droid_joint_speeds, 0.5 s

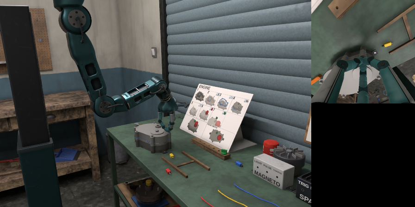R joints 2 6 104 17 -74 155, 471 18 105, 0 0 -100, -91 -41 1, 0, tips 0 -7 152, 4 3 151, -6 4 152. Torso joints 831. Base. Camera -109 -996 520, 44 87 -24, 89 -46 -5

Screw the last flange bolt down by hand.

[0.20, 0.18, -0.14, 0.74, -0.62, -1.26, 0.78, 0.000, 0.007, -0.005, -0.010, -0.006, -0.009, 0.009, -0.004, -0.008, 0.001, 0.000, 0.000, 0.000]
